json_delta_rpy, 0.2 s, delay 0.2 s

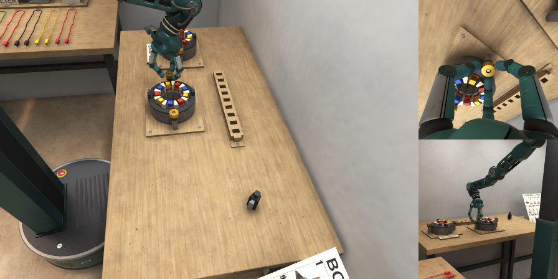R 508 33 88, 0 0 -100, 100 -1 0, 33, tips 0 -25 152, 21 12 153, -21 12 152. Base. Camera 387 -712 665, 22 58 -78, 95 -30 5

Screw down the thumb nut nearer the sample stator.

{"arm": {"rotation": {"roll": 0.3, "pitch": 0.0, "yaw": 24.1}}}
